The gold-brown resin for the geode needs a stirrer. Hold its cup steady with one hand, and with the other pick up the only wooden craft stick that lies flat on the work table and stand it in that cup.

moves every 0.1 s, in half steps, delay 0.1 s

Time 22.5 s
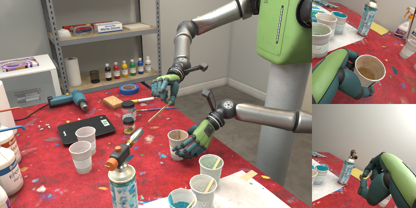C525 R507594445490571430443438446000t517535607i519554608m507543568r490541561l479540555e533552572 L516634448419557515519501598053t515488624i521421626m504420625r488424622l472423609e641613442

R513496480507508465500e477368436
R511498480510508465500e491338411
R504500485510510465500e512334395
R503504490513510464500t501504498i501496498m500501500r499500499l500500499e531362397
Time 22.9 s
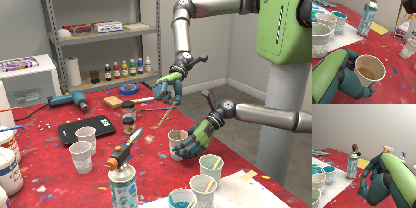C525 R510593440505575434426459447000t517535607i519554608m507543568r490541561l479540555e532521554 L516634448419557515519501598053t515488624i521421626m504420625r488424622l472423609e641613442

R501506493515510466500m500501499e540400411
R501508493516510467500t501505498i501495498m500501498r500501498l500500498e537434430
R501510493516508470500r500501498e529458447
R499510494515506471500t500504498i500496498m500500498e521476463
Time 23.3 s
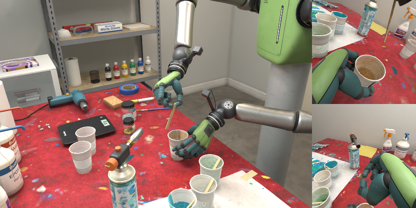C525 R511595438520578441415484450000t518535607i519554609m507544566r490541559l479541554e539506539 L516634448419557515519501598053t515488624i521421626m504420625r488424622l472423609e641613442

R500508497512504479500e513490477
R498504499509504489500t500503499i501497498m500500501r500500501l500500501e507496488
R501502498504502495500e503498492
Rm500500502
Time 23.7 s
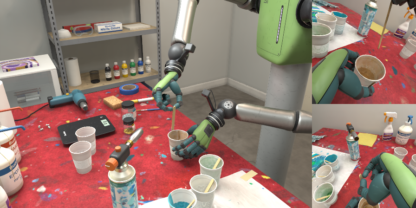C525 R511596438529579446412500452000t518535607i519554609m507544566r490542559l478540553e541504536 L516634448419557515519501598053t515488624i521421626m504420625r488424622l472423609e641613442

Rt500503498r500500501
hold
R502502501
R511504506
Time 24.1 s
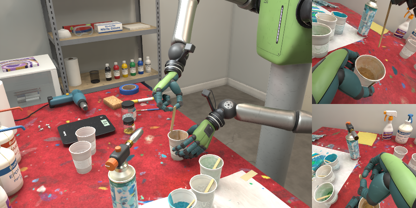C525 R511596438529579446412500452000t517535607i519554609m507544567r490542560l478540554e541504536 L516634448419557515519501598053t515488624i521421626m504420625r488424622l472423609e641613442

R518508512
R525522517
R527538521
R518550519
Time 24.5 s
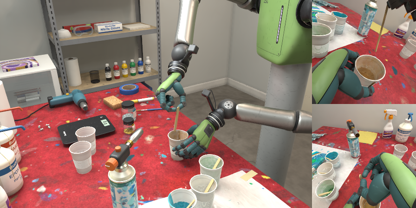C525 R515600441529579446412500452000t517535607i519554609m507544567r490542560l478540554e540504536 L516634448419557515519501598053t515488624i521421626m504420625r488424622l472423609e641613442

R506552515
R501550511e483546512
R500546510e483548515
R498544509e487546513
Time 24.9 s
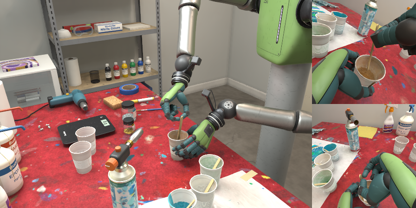C525 R517611444529579446412500452000t517535607i519554609m507544567r490542560l478540554e537514538 L516634448419557515519501598053t515488624i521421626m504420625r488424622l472423609e641613442

R497540508e490542510
R498536506e491538511
R498530506
R498522503
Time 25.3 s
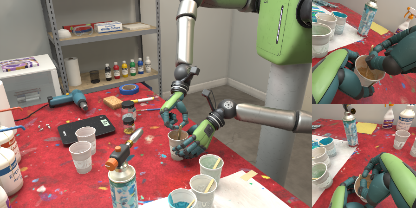C525 R517619446529579446412500452000t517535607i519554609m507544567r490542560l478540554e535522541 L516634448419557515519501598053t515488624i521421626m504420625r488424622l472423609e641613442

R498514503
hold
R500502500
hold
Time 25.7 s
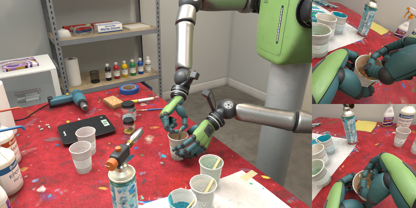C525 R516622446529579446412500452000t517535607i519554609m507544567r490542560l478540554e535524541 L516634448419557515519501598053t515488624i521421626m504420625r488424622l472423609e641613442

hold
R500498500t500502499m500500501l500500501
Rt500501500i500499500m500500501l500500501
R500498500t500499500i500501500m500500499l500500499
R500498500t500498500i500502500m500500499l500500499
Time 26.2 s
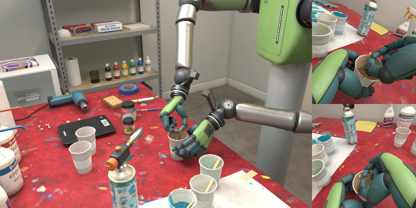C525 R516622446529579446412500452000t517535607i519554609m507544568r490542560l478540555e535524541 L516634448419557515519501598053t515488624i521421626m504420625r488424622l472423609e641613442

Rt500497500i500503500
Rt500494500i499509500m500500503r500500502l500500502
Rt500493500i498510499m500499505r500498503l501498503
Rt500496500m499500505r500498504
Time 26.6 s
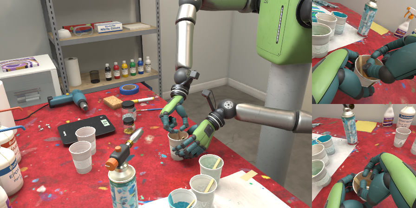C525 R516621446529579446412500452006t517531607i519560609m507544568r490542561l478540555e535523541 L516634448419557515519501598053t515488624i521421626m504420625r488424622l472423609e641613442

Rm499500504l501499503
Rr500500502
Ri500501500m500500502r500500502 Lm501502500
R499492502t499494500i499506500l500500502 Lt500497500i500502500m500501500r500501500
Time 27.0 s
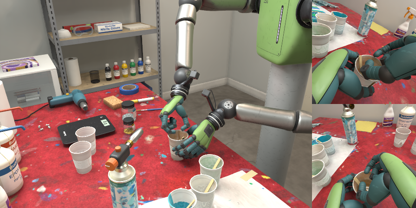C525 R516621446529579446412500452012t517528607i517566608m506544573r490540565l479539558e535523541 L516634448419557515519501598053t515488624i521421626m504420625r488424622l472423609e641613442

R500480503t499490501i499512500r500500501 Lt500501500i500499500m500499500r500499500
R498460512t498485506i498516506 Ll500499500
R497442523t497484512i498517514 Lt500502500i500498500m500498500r500498500l500498500
R495434542t499483515i499517516 Lt500502500i500498500m500497500r500497500l500497500
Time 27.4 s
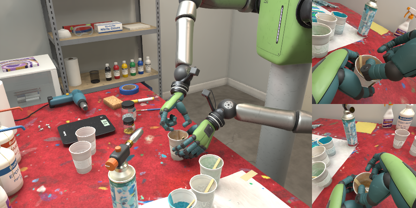C525 R516615448529579446412500452030t516516610i516579611m506544574r490540566l479539560e535515543 L516634448419557515519501598056t515490624i521419626m504419625r488423622l472423609e641613442

R495440557t502481512i500517511 Lt500503500i500496500m500496500r500496500l500496500
R493452571t504482506i501513504 Lt500508500i500491500m500491500r500486500l500488499
R492464575t502487501i501510499 Lt500512500i500486500m500487500r500483500l500484497
R492472575t498493499i500506498 L506496499t500516500i500483500m500483500r500480500l500482495
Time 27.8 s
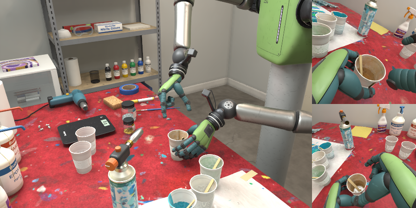C525 R515603461529579446412499453064t517493624i515601625m506544574r490540566l479539560e534504558 L516634448419557515519500598068t515495624i521413626m504412626r488414622l472414609e641613442

R493478571t498496499 L512490497t500515499i500484499m500484500r500486499l500486494
R495488552t498498499 L528478494r500491499l500490495
R497494533 L542466492r500493500
R499498517 L553458491
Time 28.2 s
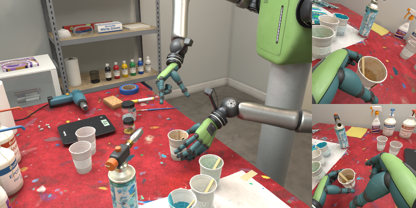C525 R514599474529579446412499452069t515488623i515601625m506544574r490540566l479539560e534501570 L520630447419557515519500598096t515512623i521396625m504395626r487397621l472398603e646611440

R499500507 L556452491
L553448491
L551448490
L547450492
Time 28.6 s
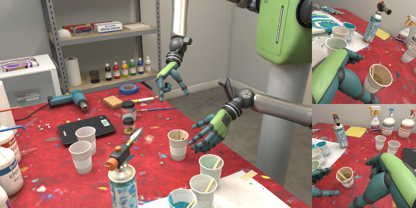C525 R514599476529579446412500452070t515488623i515602625m506544574r490540566l479539560e534501571 L532620445420557515519500598096t515512623i521396625m504394626r487393622l472395602e657608436

L541454494
L531464496
L521476496
L510488497
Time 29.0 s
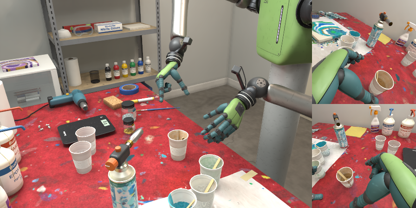C525 R514599476529579446412500452070t515488623i515602625m506544574r490540566l479539560e534501571 L540611444420557515519500598096t515512623i521396625m504394626r487393622l472395602e662606433

hold
hold
hold
hold
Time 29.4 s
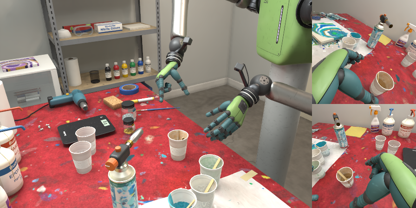C525 R514599476529579446412500452070t515488623i515602625m506544574r490540566l479539560e534501571 L541610443420557515519500598096t515512623i521396625m504394626r487393622l472395602e662605433

hold
hold
hold
hold
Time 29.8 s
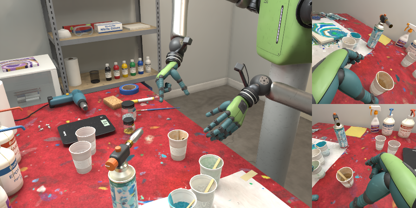C525 R514599476529579446412500452070t515488623i515602625m506544574r490540566l479539560e534501571 L541610443419557515519500598096t515512623i521396625m504394626r487393622l472395602e662605433

hold
hold
hold
hold
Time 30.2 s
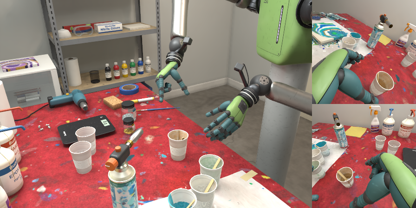C525 R514599476529579446412500452070t515488623i515602625m506544574r490540566l479539560e534501571 L541610443419557515519500598096t515512623i521396625m504394626r487393622l472395602e662605433

hold
hold
hold
hold
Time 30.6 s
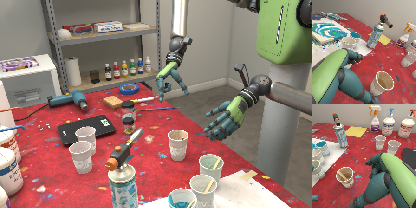C525 R514599476529579446412500452070t515488623i515602625m506544574r490540566l479539560e534501571 L541610443419557515519500598096t515512623i521396625m504394626r487393622l472395602e662605433

hold
hold
hold
hold
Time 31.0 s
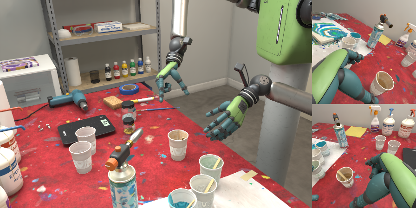C525 R514599476529579446412500452070t515488623i515602625m506544574r490540566l479539560e534501571 L541610443419557515519500598096t515512623i521396625m504394626r487393622l472395602e662605433

done
